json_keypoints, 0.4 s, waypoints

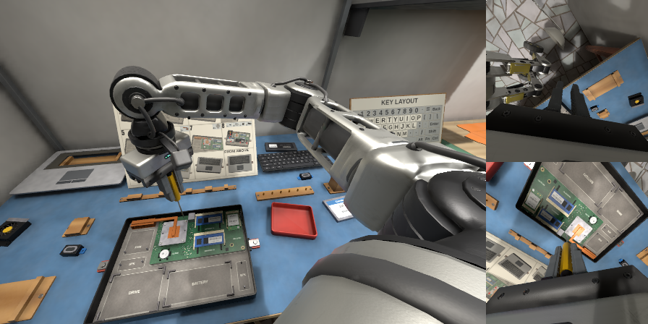R 401 -100 133, 0 0 -100, -35 94 0, 16. L 289 289 197, 0 0 -100, 99 16 0, 16. Base. Head -39 39. Camera 107 -54 423, 60 -49 -63, -63 -78 0
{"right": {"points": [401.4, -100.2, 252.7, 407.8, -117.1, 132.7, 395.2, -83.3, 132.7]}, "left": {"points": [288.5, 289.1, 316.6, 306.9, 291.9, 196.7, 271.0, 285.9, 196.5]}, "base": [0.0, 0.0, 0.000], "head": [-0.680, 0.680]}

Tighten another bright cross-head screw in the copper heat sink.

{"right": {"points": [400.2, -101.8, 248.7, 405.3, -110.4, 128.7, 395.1, -93.2, 128.7]}, "left": {"points": [288.7, 289.2, 316.0, 307.0, 292.0, 196.0, 271.2, 286.0, 195.9]}, "base": [-0.1, 0.0, 0.000], "head": [-0.677, 0.680]}
